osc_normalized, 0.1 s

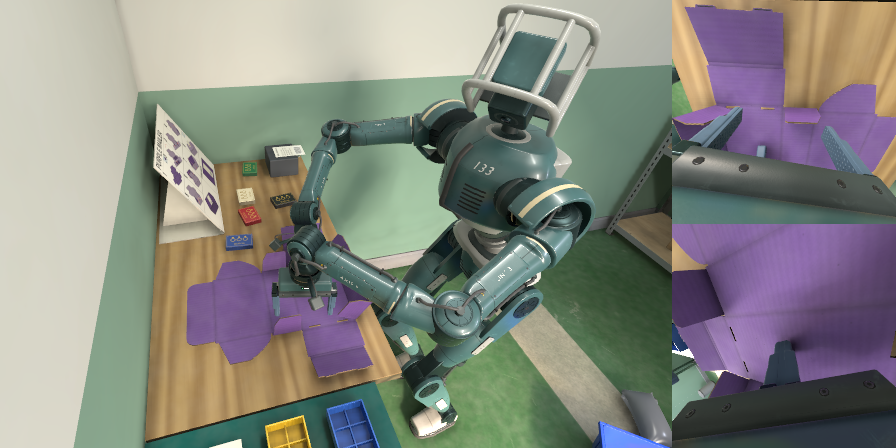R 495 -7 15, 3 49 -87, 0 -87 -49, 0. L 549 121 103, 1 -5 -100, 97 -23 2, 110. Base. Camera 697 683 832, -27 -73 -63, -95 30 6

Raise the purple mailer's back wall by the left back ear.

[0.000, 0.000, 0.000, 0.000, 0.000, 0.000, 1.00, 0.040, -0.017, -0.011, 0.017, 0.013, 0.099, -1.00, 0.000, 0.000, 0.000]
